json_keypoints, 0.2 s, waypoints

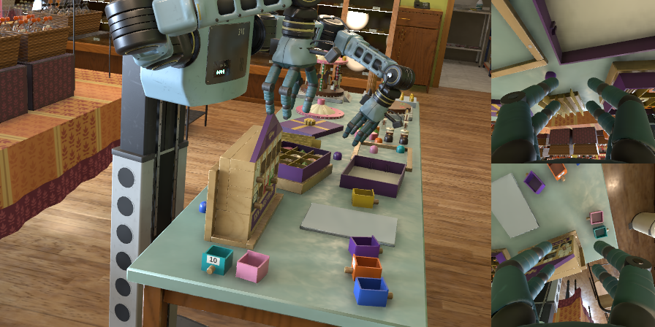R 423 -279 316, -1 0 -100, -10 -100 0, 54, tips 19 -35 131, 19 35 131, -19 35 131, -19 -35 131. L 345 386 101, -47 1 -88, -3 -100 1, 37, tips 19 26 131, 19 -27 131, -19 -26 131, -19 27 131. Base. Camera 904 -1339 582, -44 84 -32, 87 49 9
{"right": {"points": [424.1, -279.4, 435.6, 427.1, -242.7, 315.6, 419.7, -316.3, 315.7], "thumb": [18.6, -35.2, 130.9], "index": [18.6, 35.0, 131.4], "middle": [-18.6, 35.1, 131.0], "ring": [-18.6, -34.9, 131.2]}, "left": {"points": [401.4, 385.4, 207.2, 344.2, 357.9, 101.4, 346.2, 414.7, 100.9], "thumb": [18.6, 26.4, 131.2], "index": [18.6, -26.7, 131.0], "middle": [-18.6, -26.3, 130.8], "ring": [-18.6, 26.7, 131.0]}, "base": [0.0, 0.0, 0.000]}

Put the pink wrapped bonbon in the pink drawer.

{"right": {"points": [425.9, -279.1, 435.7, 427.0, -243.0, 315.6, 419.8, -315.6, 315.8], "thumb": [18.6, -35.0, 131.0], "index": [18.6, 35.4, 131.4], "middle": [-18.6, 35.7, 130.5], "ring": [-18.6, -35.3, 131.3]}, "left": {"points": [396.3, 518.8, 204.0, 334.5, 495.7, 99.8, 339.2, 552.4, 100.0], "thumb": [18.6, 26.7, 131.5], "index": [18.6, -26.5, 131.4], "middle": [-18.6, -26.7, 131.2], "ring": [-18.6, 27.1, 131.6]}, "base": [-0.1, -0.1, 0.000]}
